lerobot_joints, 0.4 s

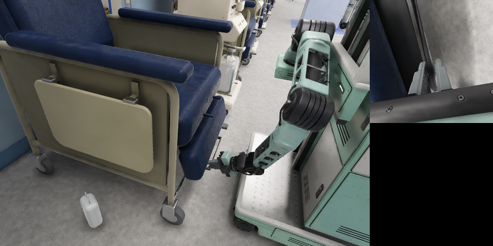R joints -91 102 -11 99 -94 44 109, 473 129 200, 83 -16 -54, -55 -1 -83, 15. Torso joints 338. Camera 368 856 951, 26 -77 -59, -93 -36 6
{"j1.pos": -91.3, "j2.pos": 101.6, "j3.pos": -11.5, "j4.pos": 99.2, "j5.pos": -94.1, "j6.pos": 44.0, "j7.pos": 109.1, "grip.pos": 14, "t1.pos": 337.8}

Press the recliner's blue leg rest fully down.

{"j1.pos": -90.0, "j2.pos": 107.4, "j3.pos": -14.9, "j4.pos": 91.2, "j5.pos": -88.9, "j6.pos": 50.1, "j7.pos": 105.4, "grip.pos": 0, "t1.pos": 338.1}
